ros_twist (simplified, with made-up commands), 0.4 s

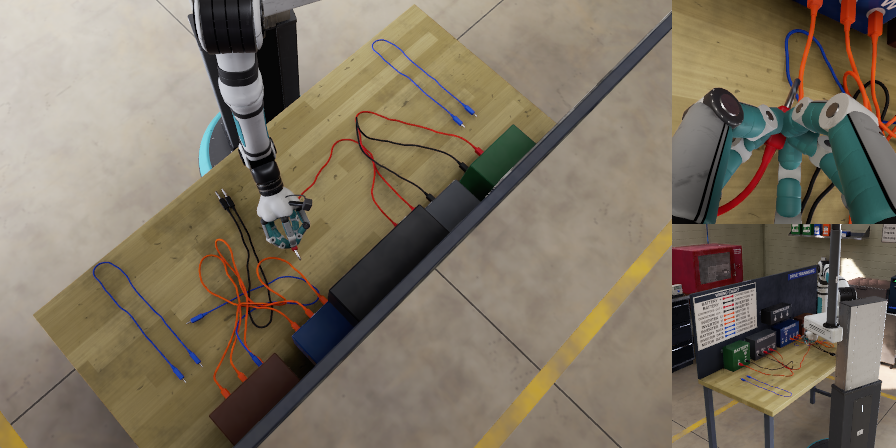R 593 -100 81, 72 4 -70, -17 -96 -22, 7, tips 0 -11 141, 7 -3 140, 6 7 141, -4 13 143, -12 -10 144. Base. Camera 952 -174 1351, -27 15 -95, 37 93 4

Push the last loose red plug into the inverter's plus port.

twist: {linear: {x: 0.133, y: 0.086, z: 0.002}, angular: {x: 0.02, y: -0.02, z: 0.60}}
gripper: {position: 0.000}
thumb: {thumb_x: 0.000, thumb_y: 0.000, thumb_z: 0.000}
index: {index_x: 0.000, index_y: 0.000, index_z: 0.000}
middle: {middle_x: 0.000, middle_y: 0.000, middle_z: 0.000}
ring: {ring_x: 0.000, ring_y: 0.000, ring_z: 0.000}
little: {little_x: 0.000, little_y: 0.000, little_z: 0.000}
cmd_vel: {linear: {x: 0.000, y: 0.000}, angular: {z: 0.000}}
